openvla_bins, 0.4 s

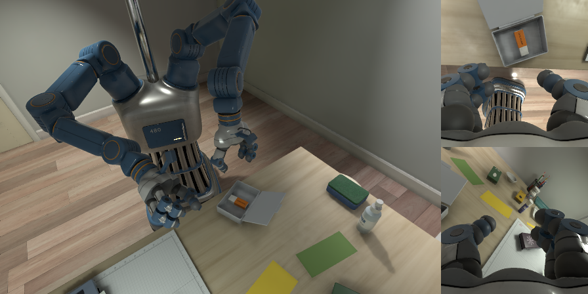R -81 135 531, 76 57 -32, -44 9 -89, 50, tips 0 -37 116, 15 36 118, -15 35 118. L 40 37 675, 12 88 45, -76 38 -53, 59, tips 0 42 112, 15 -41 113, -15 -40 113. Camera 608, -6 -74 -67

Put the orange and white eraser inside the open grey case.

done
